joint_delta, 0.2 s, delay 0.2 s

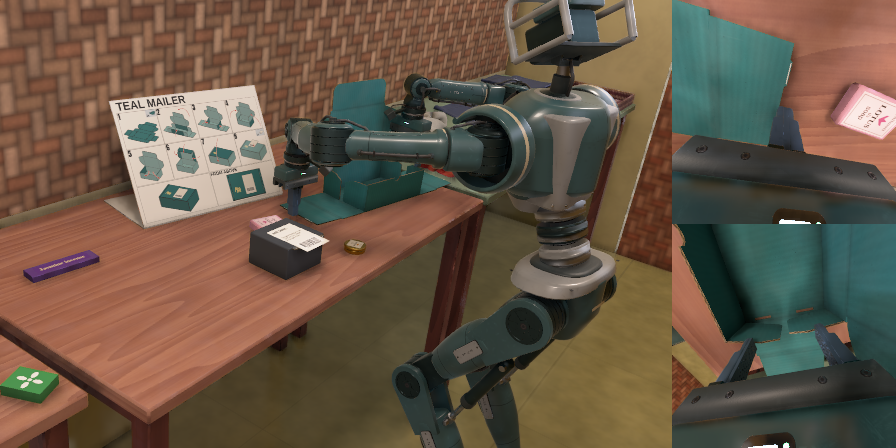R joints 83 31 -82 91 -95 93 -32, 492 -117 88, 0 3 -100, 100 2 0, 82. L joints 87 49 -100 85 -91 78 -145, 511 299 14, -1 1 -100, 1 100 1, 0. Torso joints 330. Base. Camera -649 1455 723, 60 -69 -41, -72 -69 10

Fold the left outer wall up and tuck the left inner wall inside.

R484494489482498492492501 L499523544489577500446501 T499 B500500500
